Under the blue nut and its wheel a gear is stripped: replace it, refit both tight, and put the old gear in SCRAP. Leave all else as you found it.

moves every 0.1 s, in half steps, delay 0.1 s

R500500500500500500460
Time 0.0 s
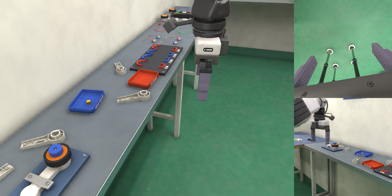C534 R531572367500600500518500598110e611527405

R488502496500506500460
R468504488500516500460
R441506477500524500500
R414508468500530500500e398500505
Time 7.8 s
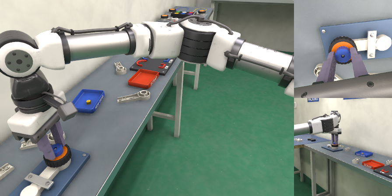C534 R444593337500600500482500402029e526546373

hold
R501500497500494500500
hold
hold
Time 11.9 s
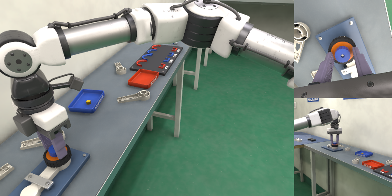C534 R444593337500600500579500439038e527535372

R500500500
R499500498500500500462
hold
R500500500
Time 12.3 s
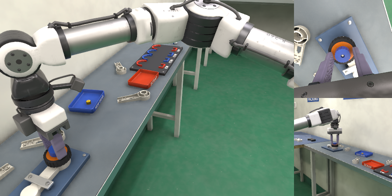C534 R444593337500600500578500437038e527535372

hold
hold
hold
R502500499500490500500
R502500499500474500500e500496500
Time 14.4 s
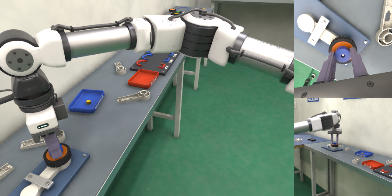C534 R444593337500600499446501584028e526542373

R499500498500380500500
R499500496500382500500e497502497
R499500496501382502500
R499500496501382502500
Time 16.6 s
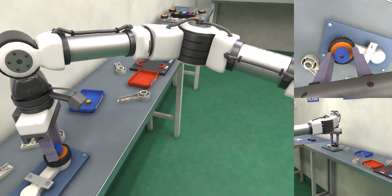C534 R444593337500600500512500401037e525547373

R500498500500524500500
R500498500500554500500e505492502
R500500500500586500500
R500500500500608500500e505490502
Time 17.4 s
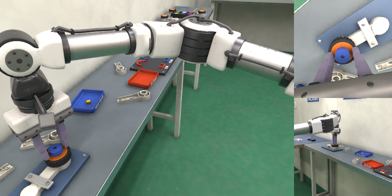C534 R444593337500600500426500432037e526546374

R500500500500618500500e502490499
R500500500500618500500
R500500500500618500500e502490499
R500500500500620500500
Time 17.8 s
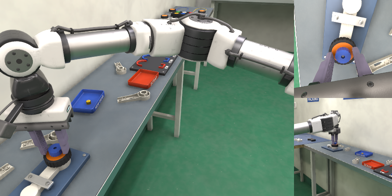C534 R444593337500600500400500509037e526544373

R500498500500618500500e504490501
R500500500500618500500
R501500502500618500500e502488499
R500500500500620500500
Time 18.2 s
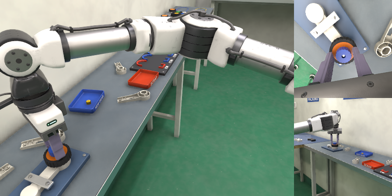C534 R444593337500600500439500579037e526543373

R500500500501620502500e502486499
R500500500501618502500
R501500502498618501500e503488501
R500500500498618501500
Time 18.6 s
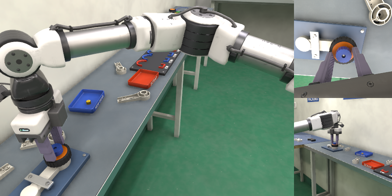C534 R444593337500600501517499599037e526540373

R500500500500618500500e501490497
R500500500500618500500
R500500500500620500500e503486497
R500500500498620501500
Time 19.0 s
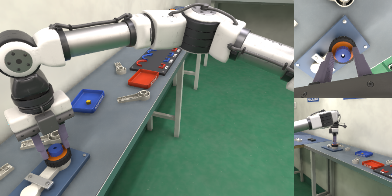C534 R444593337500600500584500555037e527539373

R500500500500618500500e503482497
R500500500500618500500
R500498500500618500500
R500500500500594500500e503488497
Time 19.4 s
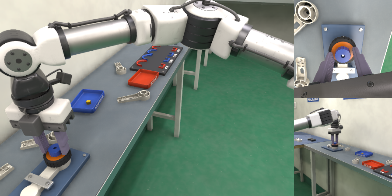C534 R444593337500600500597500476037e527536372

R500500500501550502500
hold
hold
R500502500499500498463
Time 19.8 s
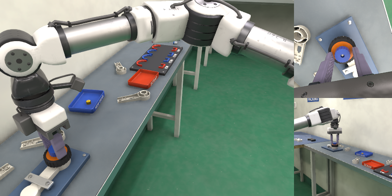C534 R444593337500600500578500437037e527534372

hold
R500500500500500500500
hold
hold
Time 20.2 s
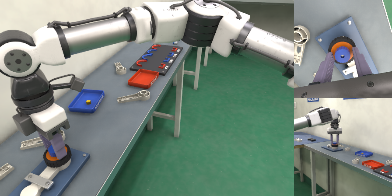C534 R444593337500600500578500437037e527534372

hold
R500500500500490500500
R500498500500474500500
R500498500500446500500
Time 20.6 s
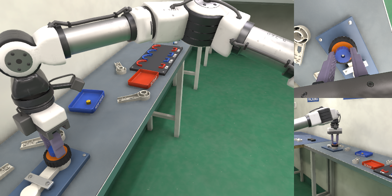C534 R444593337500600500579500439029e527534372

R500498500500414500500e499508503
R500498500500392500500
R500498500500384500500e499510503
R500498500500382500500
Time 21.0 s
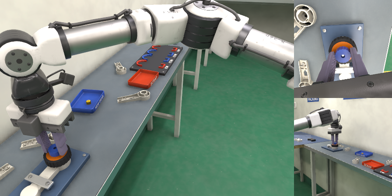C534 R444593337500600500599500488029e527536372

R500498500500382500500e496512501
R500498500502382499500
R500498500502382499500e497506499
R500498500502382499500
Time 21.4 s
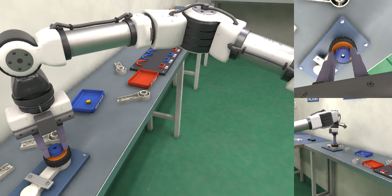C534 R444593337500600500577500564029e527539373

R500498500502380499500
R499498498502380499500e497508499
R499498498502382499500
R499498498502382499500e499504498
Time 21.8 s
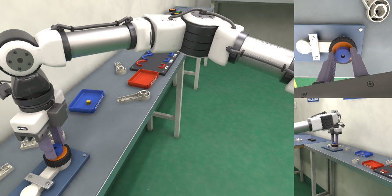C534 R444593337500600499505501600029e526541374

R499498498503382501500
R499500498503380501500e500504500
R499500498503380501500
R499500498501380502500e501504502
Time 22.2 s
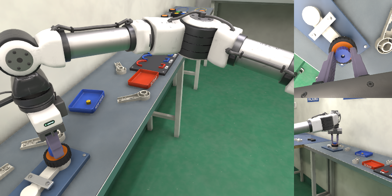C534 R444593337500600499430501572029e526543373

R499500498501382502500
R499500498501382502500e501504502
R499500498501382502500
R499500498501380502500e501504502
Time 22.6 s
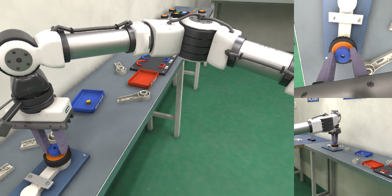C534 R444593337501600500400501497029e526544373

R499500498501380502500
R501500497500382500500e500502500
R501500497500382500500
R501500497500382500500
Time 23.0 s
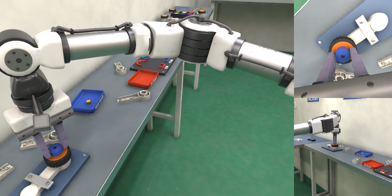C534 R444593337500600500434500425029e526545373

R501500497500380500500e501504502
R501500497500406500500
R501500497500450500500
hold
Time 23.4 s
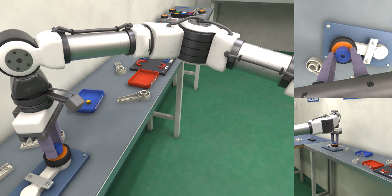C534 R444593337500600500506500400029e526546374

R501500497500498500500
hold
R501500497500500500510
R501500497500500500509
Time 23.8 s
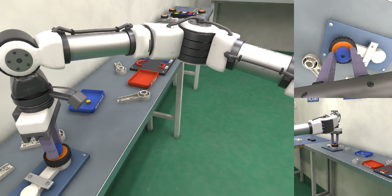C534 R444593337500600500513500401029e525547374

hold
R500500500
R499500503500504500500
R501500502500518500500
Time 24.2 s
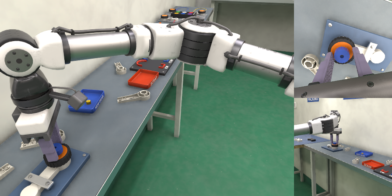C534 R444593337500600500513500401038e525547373

R500500500500538500500
R500500500500570500500e499492498
R500500500498598501500
R500498500500614500500
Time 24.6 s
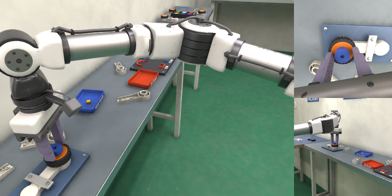C534 R444593337500600500478500402038e525546373

R500500500500618500500e499494498
R500500500500620500500
R500500500500620500500e502488499
R500500500500618500500
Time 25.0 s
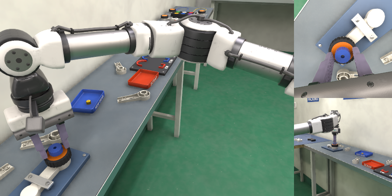C534 R444593337500600500414500449038e526545373

R500500500500618500500
R500500500500618500500e502492499
R500500500500620500500
R500498500501618502500
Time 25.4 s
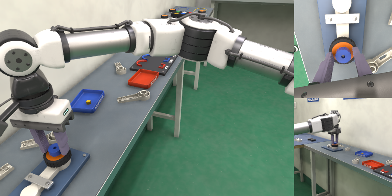C534 R444593337500600500404500529038e526544373

R500500500500618500500e502490499
R500500500498618501500
R500500500500620500500
R500502500500618500500e502492499
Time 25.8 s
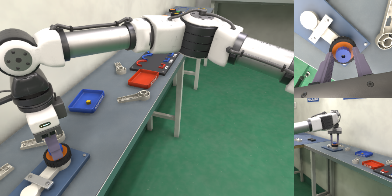C534 R444593337500600500456500590038e526542373

R500500500500618500500
R500498500501618502500e504486501
R500500500500620500500
R500502500498620501500e502488499
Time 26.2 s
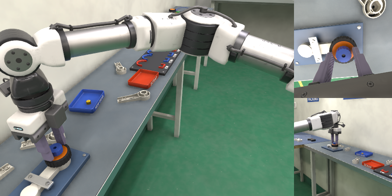C534 R444593337500600500536500593038e526540373

R500500500498618501500
R501498502500618500500e504486499
R500500500500618500500
R500500500500618500500e503484497
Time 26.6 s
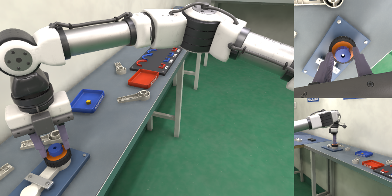C534 R444593337500600500593500536038e527538373

R500500500500618500500
R500500500500620500500e503484497
R500502500500612500500
R500500500501572502500
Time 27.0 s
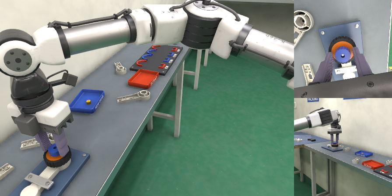C534 R444593337500600500590500456038e527536372

R500498500501530502500
hold
R500500500500500500462
hold
hold
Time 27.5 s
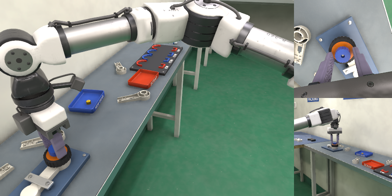C534 R444593337500600500578500437038e527535372

hold
hold
hold
R500500500500498500500
R500498500500484500500
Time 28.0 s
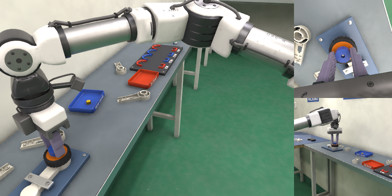C534 R444593337500600500578500437028e527535372

R500498500500464500500e500500500
R500496500499432498500
R500496500499404498500e498510501
R500496500500390500500
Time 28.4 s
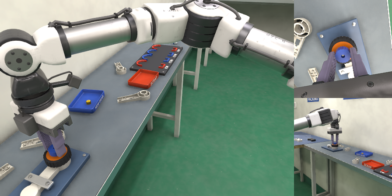C534 R444593337500600500591500458028e527535372

R500498500500386500500e496510501
R500498500499386498500
R499498498500386500500e496510499
R499498498502388499500
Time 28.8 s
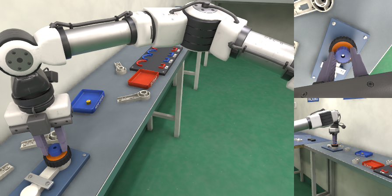C534 R444593337500600500594500534028e527538373

R500498500502388499500e497506499
R500498500502386499500
R500498500502386499500e497506499
R499498498502386499500
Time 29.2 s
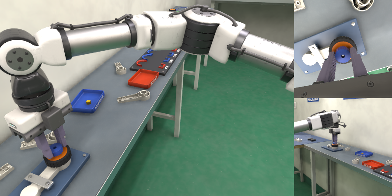C534 R444593337500600499542501591028e527540373

R499498498502386499500e497504497
R499498498502386499500
R500498500502388499500
R499500498500388500500e501510502
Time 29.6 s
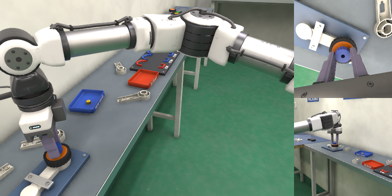C534 R444592337500600500465500594028e526542373

R499500498500386500500
R499500498500386500500e500504500
R500502500500392500500
R500498500500422500500
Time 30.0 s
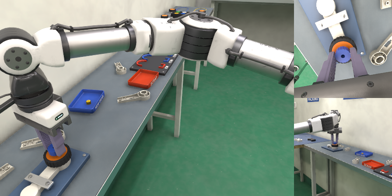C534 R444592337500600500409500541028e526544373

R500496500500458500500
R500496500498484501500
hold
R500498500500500500500
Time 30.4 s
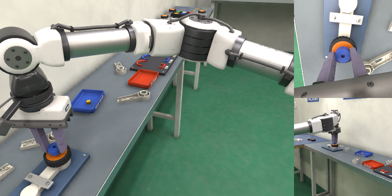C534 R444592337500600500400500505028e526544373

hold
hold
R503482501e502484499
R510468509e508476505
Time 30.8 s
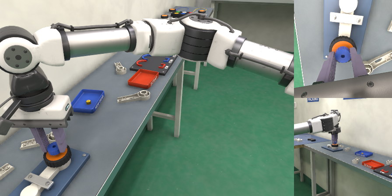C534 R444592337500600500400500505028e526544373

R532470535e529484534
R556490561e552496562
R571506578e571502578
R576514581e577506576
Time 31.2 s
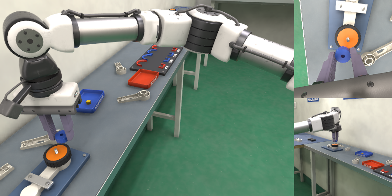C534 R450587343499600500400499505028e532541380

R576518581e579512571
R576522581e581514564
R571532578e580516556
R566544572
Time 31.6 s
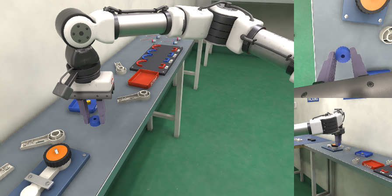C534 R465590360499600500400499505028e548543395

R546560549
R525568527
R510556509
R503536503e503514503
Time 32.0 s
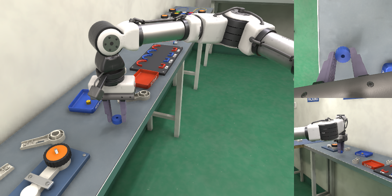C534 R475601370500600500400500505028e559550402

R500514500
hold
hold
hold
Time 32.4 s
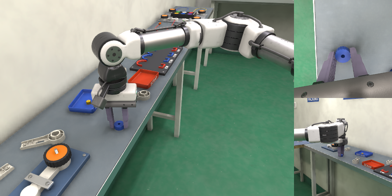C534 R476606371500600500400500505028e560551402

R500502500500500500514
hold
hold
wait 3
R500488500
